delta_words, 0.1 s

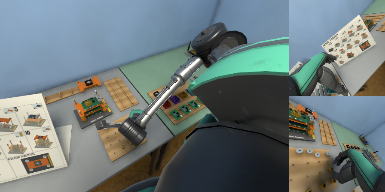R -24 532 303, 0 100 8, 12 -8 99, 23, tips 15 28 124, 23 66 126, 6 66 126, -10 40 66, -22 39 60. L -521 281 -92, 0 100 0, 30 0 -95, 96, tips 15 12 123, 21 -106 124, 4 -106 125, -13 -107 122, -28 -104 102. Base. Head -46 46. Camera 594, 2 74 67, 100 -3 0

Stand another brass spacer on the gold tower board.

R down 8 tipnear 1 ccw 1 open 1t500499500m500500500r500500499l500500500 L right 0 B500500500
